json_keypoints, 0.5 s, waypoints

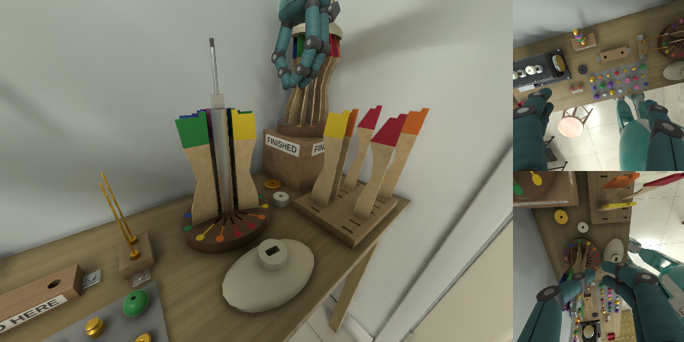R 493 -199 1061, -13 13 -98, -95 -29 9, 8, tips 0 -13 146, 12 12 147, -12 12 147. L 340 322 1126, 1 -1 -100, 0 -100 1, 126, tips 0 75 145, 12 -74 147, -12 -74 147. Base. Head -19 27. Camera 194 -30 1054, 84 -29 -45, -32 -95 0
{"right": {"points": [508.5, -214.5, 1179.4, 506.5, -195.2, 1060.1, 479.3, -203.4, 1062.7], "thumb": [0.0, -13.4, 145.5], "index": [11.5, 12.3, 146.5], "middle": [-11.5, 12.1, 146.8]}, "left": {"points": [339.0, 322.6, 1246.3, 340.3, 249.0, 1126.7, 340.0, 395.0, 1125.9], "thumb": [0.0, 75.1, 145.4], "index": [11.5, -74.1, 146.5], "middle": [-11.5, -74.1, 146.5]}, "base": [0.0, 0.0, 0.000], "head": [-0.330, 0.471]}

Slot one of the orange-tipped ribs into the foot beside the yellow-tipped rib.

{"right": {"points": [493.1, -312.1, 1182.6, 481.7, -296.9, 1063.2, 464.3, -320.0, 1065.5], "thumb": [0.0, -13.3, 145.4], "index": [11.5, 12.7, 146.5], "middle": [-11.5, 12.1, 146.6]}, "left": {"points": [338.8, 322.6, 1246.5, 340.1, 249.0, 1126.9, 339.9, 395.1, 1126.2]}, "base": [-0.1, -0.1, 0.000], "head": [-0.329, 0.469]}
